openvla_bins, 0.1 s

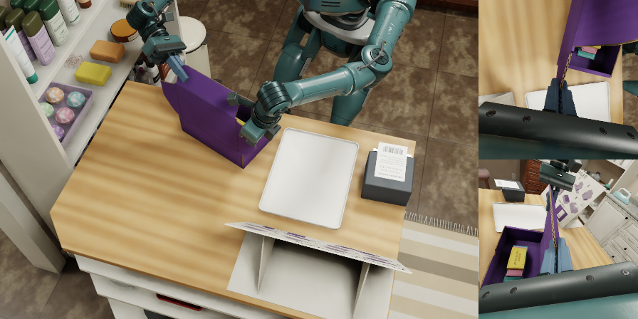R -141 -216 1373, 59 80 -15, -55 26 -79, 2. L 33 -51 1337, -20 39 90, 61 -67 43, 2. Base. Camera 2051, -4 -58 -82

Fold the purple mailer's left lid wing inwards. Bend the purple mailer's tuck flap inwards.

130 128 131 107 115 138 0 128 128 128 128 128 128 0 128 128 128
